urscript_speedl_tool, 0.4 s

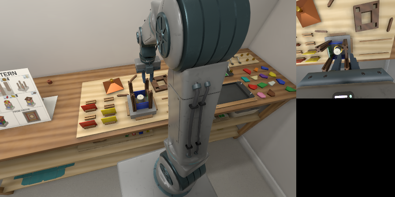R -2 469 495, 0 100 1, 97 0 23, 26. Camera 682, 0 78 62, 100 0 0

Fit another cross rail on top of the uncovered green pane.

speedl(in_tool([0.146, -0.032, 0.002, 0.00, 0.00, 0.50]), a=5)
rq_move(195)
